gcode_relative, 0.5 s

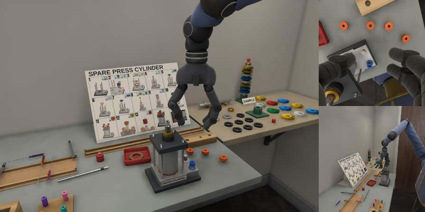R 550 -10 959, 0 0 -100, -50 -86 0, 54, tips 0 -39 177, 15 37 178, -15 38 178. Base. Camera 56 308 1234, 86 -36 -36, -39 -92 -2

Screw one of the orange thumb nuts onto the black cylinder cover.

G91 G1 X15.3 Y-50.3 Z-57.8 A0.3 B0.1 C30.6 S31.7
M100 (thumb) 0.0 7.0 -0.9
M100 (index) 0.0 -5.7 -0.4
M100 (middle) 0.0 -6.2 -0.4
